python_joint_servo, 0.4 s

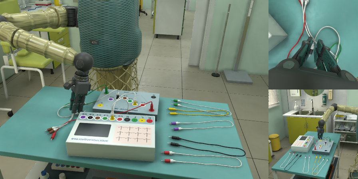R joints 96 17 75 107 81 86 134, 657 90 40, 18 -17 -97, -68 -74 0, 17. Torso joints 585. Camera 1505 591 664, -85 -22 -48, -26 97 2
arm.servo_j([1.679, 0.290, 1.316, 1.875, 1.421, 1.502, 2.337])
arm.gripper.move(0.017)
torso.move(0.585)

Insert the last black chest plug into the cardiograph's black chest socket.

arm.servo_j([1.663, 0.291, 1.297, 1.867, 1.399, 1.483, 2.335])
